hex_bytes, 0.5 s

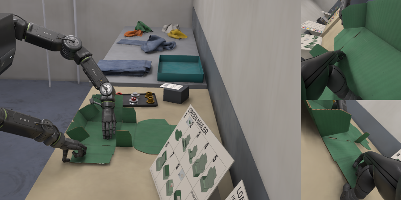R -288 786 1375, 13 99 7, 88 -15 46, 29, tips 13 11 90, 13 68 91, 6 36 62, -8 34 56, -17 33 50. L -194 791 1628, 1 100 -2, -9 2 100, 81, tips 13 32 88, 18 -110 89, 3 -112 90, -10 -111 87, -26 -104 71. Base. Camera 787, 1 36 93, 100 -2 0

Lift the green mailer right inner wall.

7CE850805800800800A508008008008008008008008008008008008008008008008048017FD8008008000007F27FE809800800800800800800800800800800800800800800800
